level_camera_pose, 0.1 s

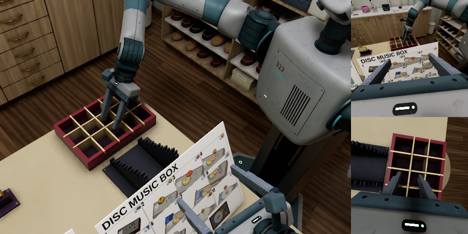R -168 831 671, -29 91 -29, -71 0 71, 56. L 113 585 299, -41 51 75, 84 -11 53, 128. Camera 906, 5 77 64, 100 -7 0
R458708418471591471429500571056 L528646325459551575584489553128

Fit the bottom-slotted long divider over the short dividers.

R459695418471591471429500571056
